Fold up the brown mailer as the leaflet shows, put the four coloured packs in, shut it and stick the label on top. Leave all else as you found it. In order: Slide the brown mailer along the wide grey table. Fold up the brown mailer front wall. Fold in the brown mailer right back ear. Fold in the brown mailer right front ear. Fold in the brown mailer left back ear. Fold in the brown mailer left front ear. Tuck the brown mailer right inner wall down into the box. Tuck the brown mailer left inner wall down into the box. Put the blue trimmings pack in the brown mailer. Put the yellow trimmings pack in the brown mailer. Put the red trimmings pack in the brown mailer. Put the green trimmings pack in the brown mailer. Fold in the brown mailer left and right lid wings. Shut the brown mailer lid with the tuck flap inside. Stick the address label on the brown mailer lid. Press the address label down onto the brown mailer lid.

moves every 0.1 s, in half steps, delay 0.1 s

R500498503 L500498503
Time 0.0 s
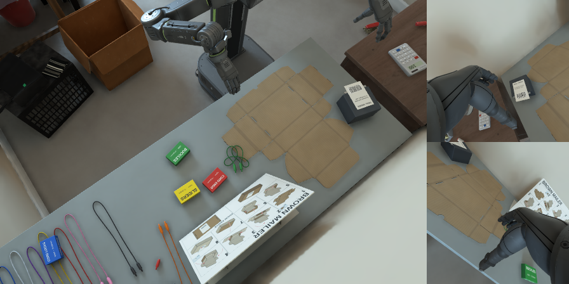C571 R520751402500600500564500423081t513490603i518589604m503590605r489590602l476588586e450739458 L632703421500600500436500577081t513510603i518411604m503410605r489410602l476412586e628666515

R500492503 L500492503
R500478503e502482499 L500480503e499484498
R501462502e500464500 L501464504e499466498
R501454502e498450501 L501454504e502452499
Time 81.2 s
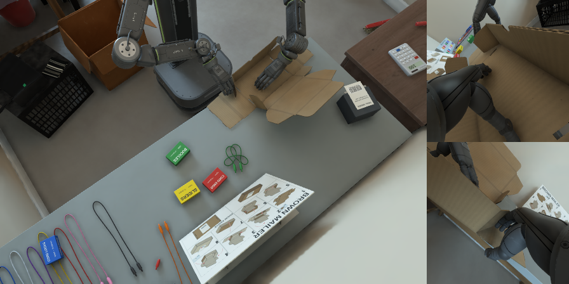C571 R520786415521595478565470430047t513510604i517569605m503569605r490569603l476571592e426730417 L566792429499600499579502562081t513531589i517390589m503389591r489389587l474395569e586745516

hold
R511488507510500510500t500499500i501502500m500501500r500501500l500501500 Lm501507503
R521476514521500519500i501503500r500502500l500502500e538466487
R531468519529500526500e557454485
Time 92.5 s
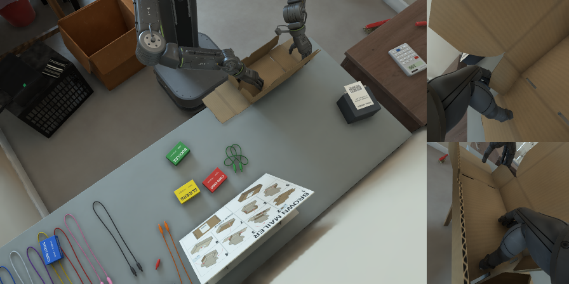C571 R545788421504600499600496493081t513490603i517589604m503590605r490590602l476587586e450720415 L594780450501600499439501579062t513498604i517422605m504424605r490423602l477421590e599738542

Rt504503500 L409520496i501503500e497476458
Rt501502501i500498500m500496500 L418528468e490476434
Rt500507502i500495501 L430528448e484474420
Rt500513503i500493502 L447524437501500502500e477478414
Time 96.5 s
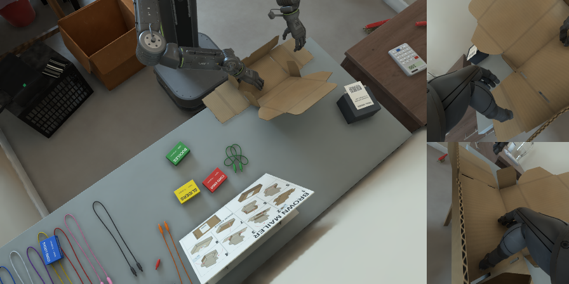C571 R545788421503600499600497492081t513490603i517588605m503589605r490590602l476587586e450720415 L589770460500600500440500580061t513498604i518424605m504424605r490423602l477422591e603722549

L487494551500544500500t500497500m500502500r500502500l500502501
L489494550500546500500t500497500i500503500m500501500r500502500
L489494550500546500500t500492500i500504500m500502500r500503500l500502500
L489494550500544500500t500499500i500499500m500501500
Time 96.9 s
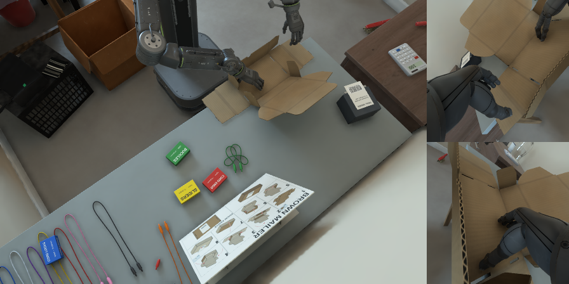C571 R545788421503600499600497492081t513490603i517588605m503589605r490590602l476587586e450720415 L587769469500600500465500594053t513493605i518429605m504426605r490426602l477425592e603721564

L487494551500544500500t500494500i500502500m500503500r500503500l500503500
L483498552496536498500t500501500i500501500
L477502552489528499500t500498500i500501500m500501500r500504500l500504500
L470510552480510498500t500492499i500504500m500503500
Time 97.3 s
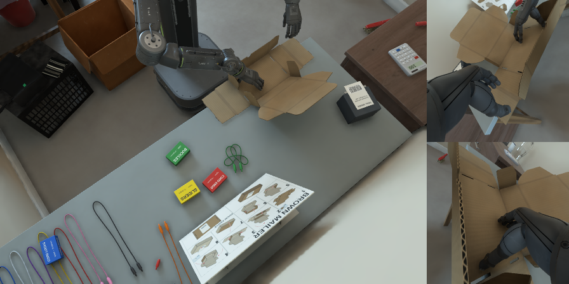C571 R545788421503600499600497492081t513490603i517588605m503589605r490590602l476587586e450720415 L585768476501600499486501599046t513488605i518430606m504428605r490429602l477428592e601720572

L463518550470496498500t500499500m500505500r500503500l500503500
L457536539463486496500t500497500i500502500m500502500
L456556522461482496500t500503500i500501500m500503500
L460582499462482495500
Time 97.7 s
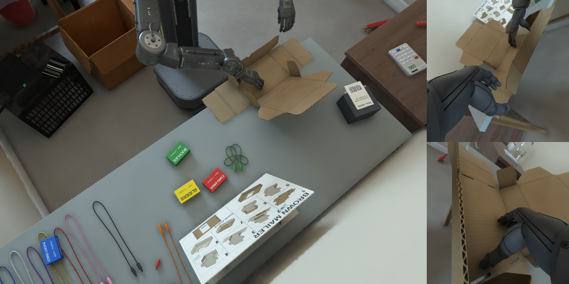C571 R545788421503600499600497492081t512490603i517588605m503590605r490590602l476587586e450720415 L579773485504598481486520597040t513485605i518433606m504432606r490433602l477432592e596721587

L465596479463482496500i500501500r500501500
L480580465471478495500
L497548458478472495500e509558438
L511520453486464496500
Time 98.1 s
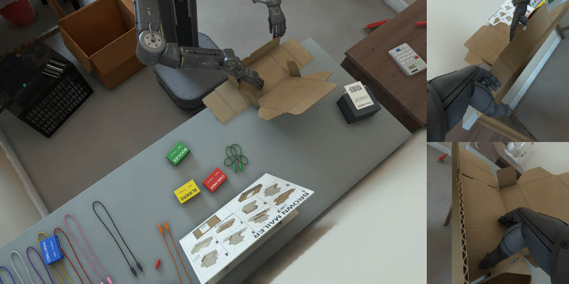C571 R545788421503600499600497492081t513490603i517588605m503589605r490590602l476587586e450720415 L574786482509593465478536591040t513487604i518434606m504434605r490434602l477432592e597729583

L515506449493462498500t500501500i500499500m500499500r500499500l500499500
L510496448501462502500
L500490449509464505500t500503500i500497500m499497500r500497500l500497500
L492486452516464507500m499495500
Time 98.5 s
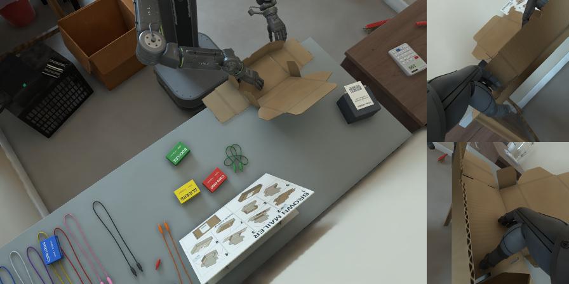C571 R545788421503600499600497492081t513490603i517588605m503589605r490590602l476587586e450720415 L577788473518591463458541581041t513488604i518433606m504434605r490433602l477431592e599738568

L486486454518468509500m500496500
L489490468513478507500i500497500m500499500
Li500497500
L498496494i500497500m500501500
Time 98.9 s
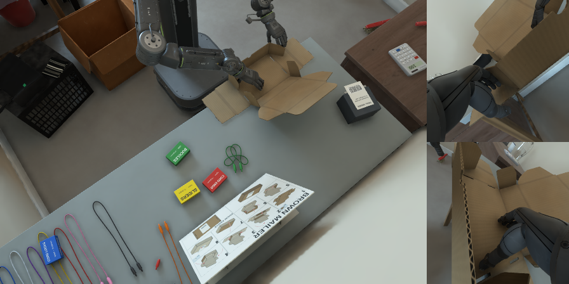C571 R545788421503600499600497492081t513490603i517588605m503589605r490590602l476587586e450720415 L576786467519595474443532576046t513490604i517433606m503430605r490431602l476429592e599741557

hold
Li501498499
hold
L495494494508500504500t500501500i501497499m500499500r500499500l500499500
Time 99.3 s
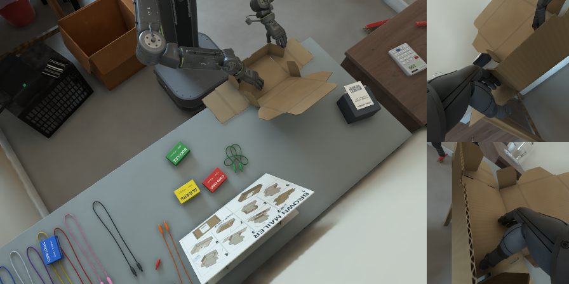C571 R545788421503600499600497492081t513490603i517588605m503589605r490590602l476587586e450720415 L575786466519595475442531575047t513490604i517431605m503431605r490431602l476429592e599741555

L489484486518500513500e505480468
L478474476529500520500t500502500i500497500r500498500e510456443
L472466471533500525500m500499500e512434429
L464466468532500523500t500499500i500501501m500501500r500501500l501501500e509420418
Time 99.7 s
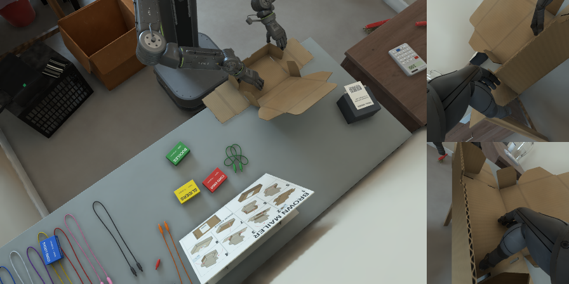C571 R545788421503600499600497492081t513490603i517588605m503589605r490590602l476587586e450720415 L574784465513598483440521577049t513491604i518429605m503430605r490430602l476428592e600738551

L456466464526500520500e499422413
L457474465518500513500t500495500i500505500m500505500r500505500l500505500e494432423
L465484472509500505500i500505500l500504500e491458441
L474492477503502500500t500495500i500505500m500505500r500505500l500504500e491480461
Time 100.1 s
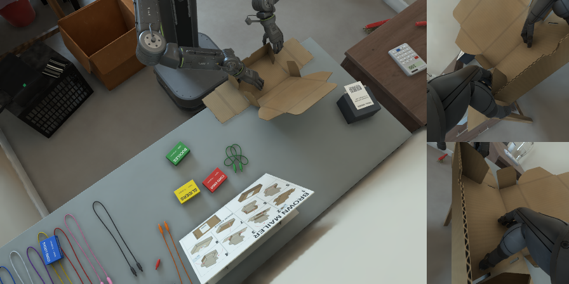C571 R545788421503600499600497492081t513490603i517588605m503589605r490590602l476587586e450720415 L567779459501600498439502579046t513490604i517430605m503432605r490431602l477430592e601726537

L479498481497502497500t500496500i500499500m500505500r500505500l500504500e492490471
L481500482t500496500m500505500r500505500l500504500e492486471
L479500484t500496500m500505500r500505500l500504500e492484471
L479500486500500500500t500496500m500505500r500505500l500504500e490488472
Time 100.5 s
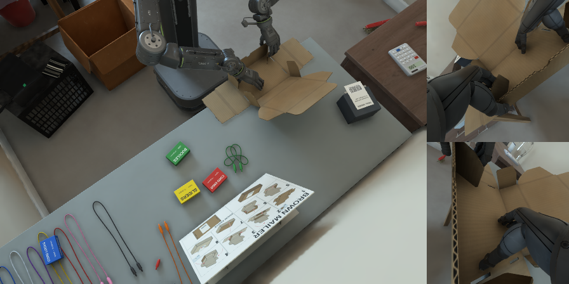C571 R545788421503600499600497492081t513490603i517588605m503589605r490590602l476587586e450720415 L563778456501600499439502579036t513484604i517431605m503439605r490438602l477436592e599722529

L477498488501500502500t500496500m500505500r500505500l500504500e491484473
L480498491503500503500t500497499i500502500m500500499r500501500l500502500
Lt501493499i500505500m500501499
hold
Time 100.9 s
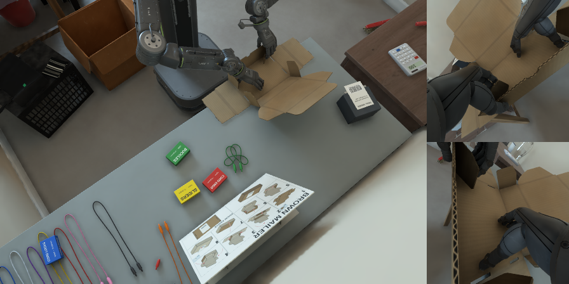C571 R545788421503600499600497492081t513490603i517588605m503589605r490590602l476587586e450720415 L560778454500600499439501579032t512482604i517431605m503443605r490443602l477440592e598720526

Lt501494499i500504500m500503500r500501500l500501500
Lt501493498i500504499m500504499
Lt501492498i500504499
Li500504500
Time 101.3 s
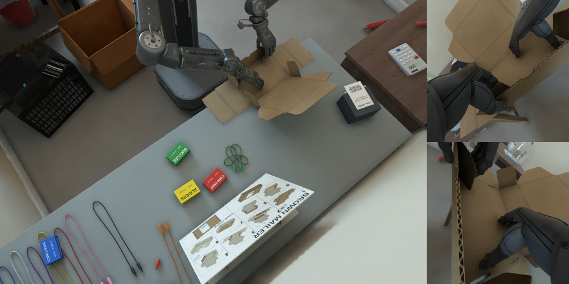C571 R545788421503600499600497492081t513490603i517588605m503590605r490590602l476587586e450720415 L559778453500600500439500579024t512477603i517437605m503444605r490443602l477441592e598720525

Lt501492499i500504500m500504499r500502500l500502500
Li500504500m501505499l500503500
Lt501493498i500504499m501505499r500503500l500504500
Lt501493498i500504499m500505499r500503500
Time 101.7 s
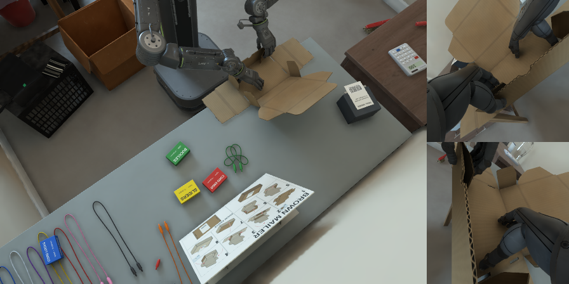C571 R545788421503600499600497492081t513490603i517588605m503590605r490590602l476587586e450720415 L559778454500600500439500579016t512473603i517441605m504447604r490445602l477443592e598720525

Lt501493498m500505499r500503500l500503500
Li500502500
Lt501499501i500499501m500502500r500502500l500502500
hold
